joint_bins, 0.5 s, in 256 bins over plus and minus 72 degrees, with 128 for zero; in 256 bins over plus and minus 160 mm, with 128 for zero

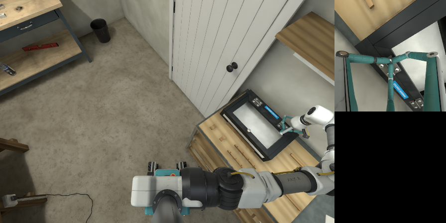R joints 52 89 -76 56 -76 68 81, 358 -760 908, 2 -1 -100, 45 89 0, 6, tips 0 -8 166, 9 6 166, -7 6 166. Torso joints 447. Base. Camera 35 -11 1949, 40 1 -92, 1 -100 -1

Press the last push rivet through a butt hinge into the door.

126 126 127 124 130 126 126 19 128 130 125 131 126 130 127 127 130 128 128 128 128
